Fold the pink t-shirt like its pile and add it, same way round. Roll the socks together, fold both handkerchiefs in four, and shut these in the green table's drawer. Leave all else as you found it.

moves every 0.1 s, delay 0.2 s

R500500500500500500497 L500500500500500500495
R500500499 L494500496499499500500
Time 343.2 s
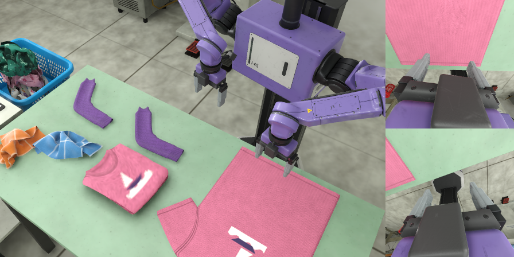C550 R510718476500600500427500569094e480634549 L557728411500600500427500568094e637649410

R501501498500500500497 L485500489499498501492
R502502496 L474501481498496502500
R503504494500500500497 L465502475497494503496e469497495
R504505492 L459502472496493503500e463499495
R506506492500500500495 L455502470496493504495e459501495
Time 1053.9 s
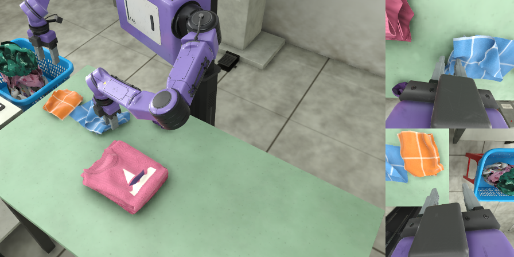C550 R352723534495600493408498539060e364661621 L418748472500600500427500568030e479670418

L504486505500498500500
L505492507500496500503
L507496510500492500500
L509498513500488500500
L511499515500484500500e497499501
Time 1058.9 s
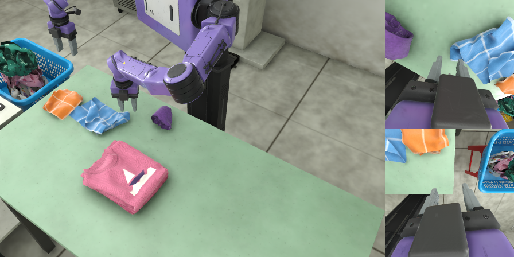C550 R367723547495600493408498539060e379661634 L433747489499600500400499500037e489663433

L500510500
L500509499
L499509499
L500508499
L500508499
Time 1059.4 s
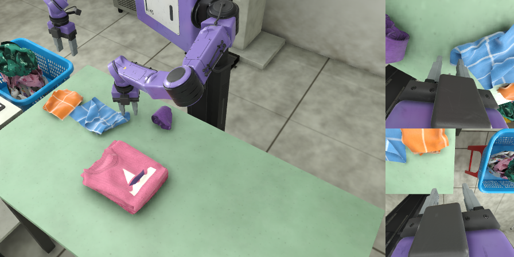C550 R367723547495600493408498539060e379661634 L433752489499600500400499499037e488666434

L499507499
L499505499
L499503499
hold
L500502499
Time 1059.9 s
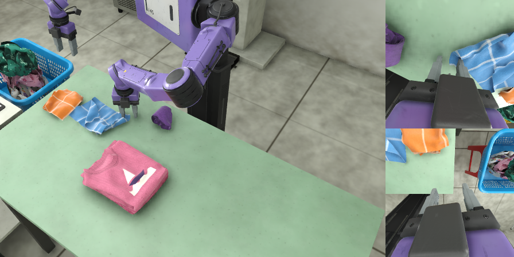C550 R367722547495600493408498539060e379661634 L433755488499600500400499499037e488667434

hold
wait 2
L499502499500499500494
L498502499500499500490
L498502499
L498502499500500499495
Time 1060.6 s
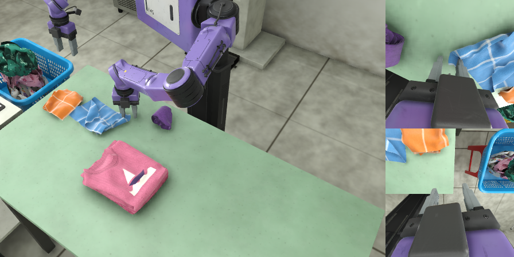C550 R367723547495600493408498539060e379661634 L432755488498600500400498498027e488667434

L497502499
L496502500500500499496
L496502500
L496502500500500500495
L496502499
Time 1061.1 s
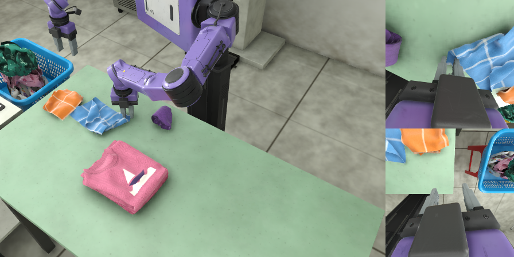C550 R367722547495600493408498539060e379661634 L431755488499600499400499498018e487667434

L496502499501500500497
L496502499
L497502499500500500497
L497502500e499504501
L498502500500500500504
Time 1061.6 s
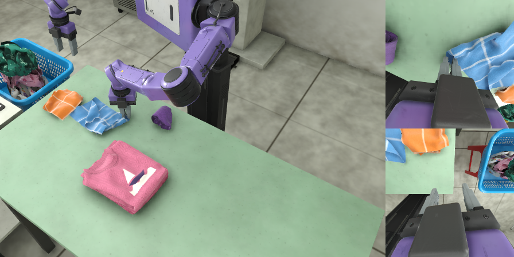C550 R368722547495600493408498539060e379661634 L429755488499600500400499498003e486667435

L498502500
hold
hold
L499502500500500500495
hold
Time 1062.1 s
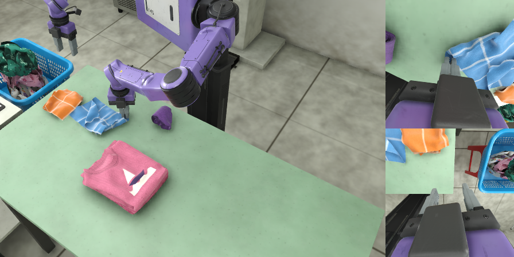C550 R367722547495600493408498539060e379661634 L429755488499600500400499498005e486668435

hold
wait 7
L502501500500501499500
L504499501500503499500
L506496502500504499500
L507493502501505499500
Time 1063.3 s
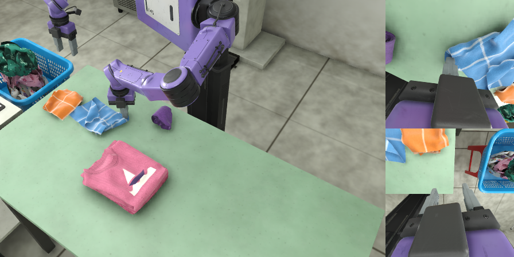C550 R367723547495600493408498539060e379661634 L429755488499600499400499500000e486667435

L507490500500507500500
L507489498500508500500
L507488497500511500500
L507487496500513500500e510496495
L507486496500515500500
